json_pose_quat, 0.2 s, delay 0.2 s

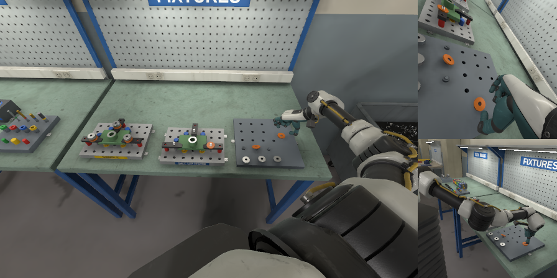R 371 -634 916, 0 0 -100, 94 34 0, 29, tips 16 16 107, 16 77 108, 6 44 74, -10 40 66, -22 39 59. Base. Head -30 50. Camera 58 -46 1535, 56 -32 -77, -50 -87 0
{"arm": {"position": [0.371, -0.634, 0.916], "rotation": [0.000, -0.575, -0.818, -0.001], "gripper": 0.029, "thumb": [0.016, 0.016, 0.107], "index": [0.016, 0.077, 0.108], "middle": [0.006, 0.044, 0.074], "ring": [-0.010, 0.040, 0.066], "little": [-0.022, 0.039, 0.059]}, "base": [0.000, 0.000, 0.000], "head": [-0.522, 0.871]}

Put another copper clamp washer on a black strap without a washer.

{"arm": {"position": [0.372, -0.635, 0.899], "thumb": [0.015, 0.016, 0.107], "ring": [-0.010, 0.041, 0.066], "little": [-0.021, 0.039, 0.059]}}
